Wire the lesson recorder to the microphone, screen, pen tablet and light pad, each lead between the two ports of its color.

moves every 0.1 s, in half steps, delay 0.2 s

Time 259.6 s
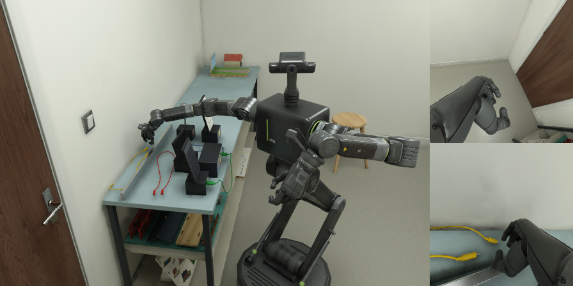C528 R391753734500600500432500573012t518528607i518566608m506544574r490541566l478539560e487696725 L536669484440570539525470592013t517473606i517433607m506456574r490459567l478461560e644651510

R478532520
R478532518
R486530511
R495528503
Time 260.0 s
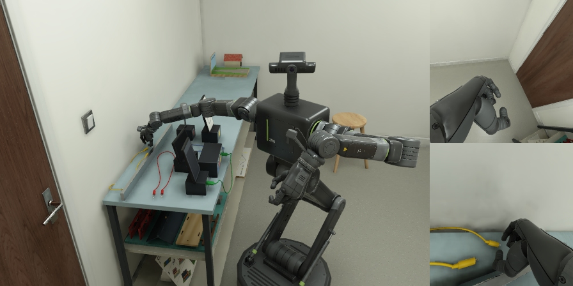C528 R388759737500600500431501572012t518528607i518566608m506544574r490541566l478539560e483695723 L536669484440570539525470592013t517473606i517433607m506456574r490459567l478461560e644651510

R502524498
R502520498
R500514498
R500508498
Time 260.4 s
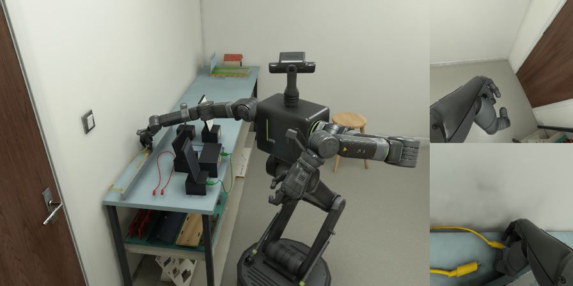C528 R387765738500600500431501572012t518528607i518566608m506544574r490541566l478539560e481699719 L536669484440570539525470592013t517473606i517433607m506456574r490459567l478461560e644651510

R500504498
R500500498
hold
hold
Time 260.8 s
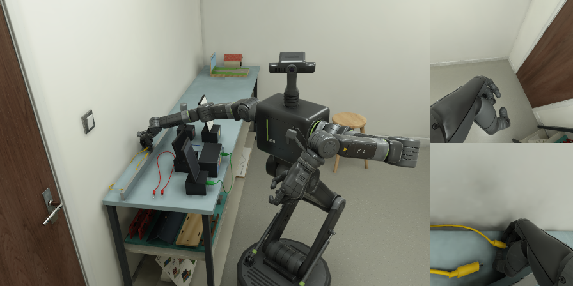C528 R386767738500600500431500572012t518528607i518566608m506544574r490541566l478539560e481700719 L536669484440570539525470592013t517473606i517433607m506456574r490459567l478461560e644651510

hold
hold
R500500498i499499500
hold
R502502498
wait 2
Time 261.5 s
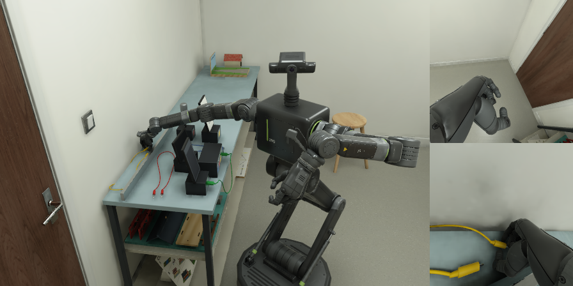C528 R386767738500600500431500572012t518528607i517566608m506544574r490541566l478539560e481700718 L536669484440570539525470592013t517473606i517433607m506456574r490459567l478461560e644651510

hold
Rt500505499i501495500
hold
Rt500504500
Rt500502500i500496500
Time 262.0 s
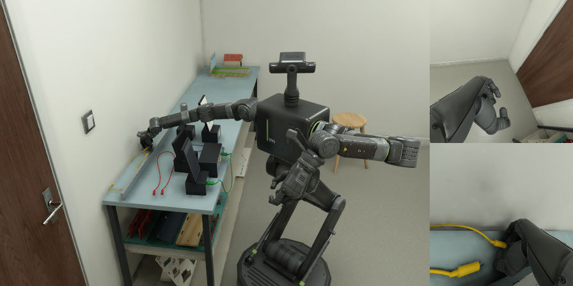C528 R386767738500600500431500572008t518530606i518563607m506544574r490541566l478539560e481700718 L536669484440570539525470592013t517473606i517433607m506456574r490459567l478461560e644651510

Ri500496500
Rt500502500i500496501
Rt500499499i500499500
R500502498t500502498i500498498m500500498r500500498l501501498
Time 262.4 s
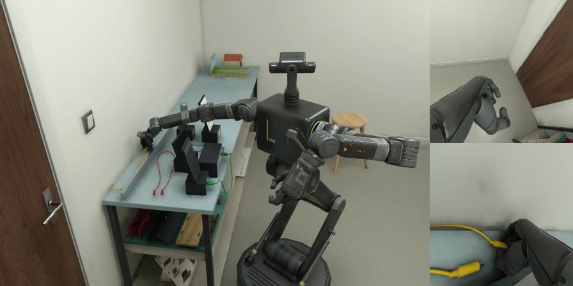C528 R386767738500600500431500572003t518533606i518559607m506544574r490541566l478539560e481700718 L536669484440570539525470592013t517473606i517433607m506456574r490459567l478461560e644651510

Rt500503498i500497498m500500497r500500497
Rt500504499m500500497l501501497
Ri500497500m500500497r500500497
Rm500500497r500500497l500500498
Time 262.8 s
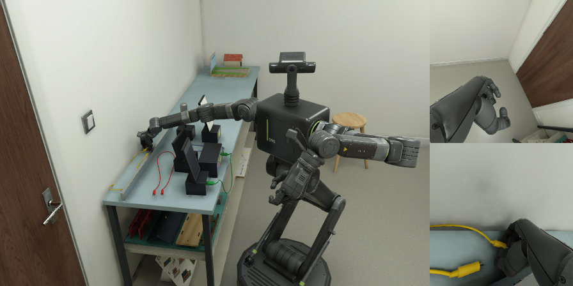C528 R386767738500600500431500572002t518534605i518559606m506544572r490541564l479540558e481701718 L536669484440570539525470592013t517473606i517433607m506456574r490459567l478461560e644651510

Rt501504498i501496499m500500497r500500497l500500498
Rm500500497r500500497l500500498
Rm500500497l500501498
R500498498t500506498i501494498m500500497r500501497l500501498
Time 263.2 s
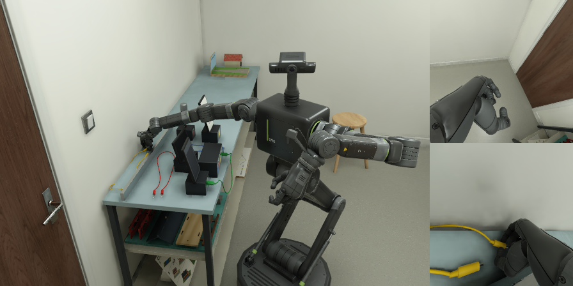C528 R386767738500600500431500572002t518534606i519558607m506544568r490540561l479540555e481701718 L536669484440570539525470592013t517473606i517433607m506456574r490459567l478461560e644651510

R500496498t501514493i502487493r500501498
R500490498t502522487i504480487m500501499
R502476500t503523485i503479485m500501499r500501499l500501499
R500462498t504523485i503478484m500501498
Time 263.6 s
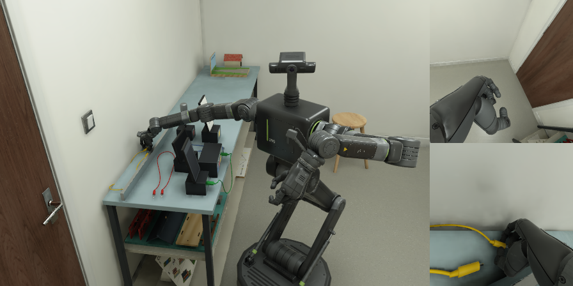C528 R386767738500600500431500572000t518535605i521557607m506544565r490541558l478541553e481700718 L536669484440570539525470592013t517473606i517433607m506456574r490459567l478461560e644651510

R500470498r499501498l500501499
R500484498t504522486l500500499
Rr500501499
hold
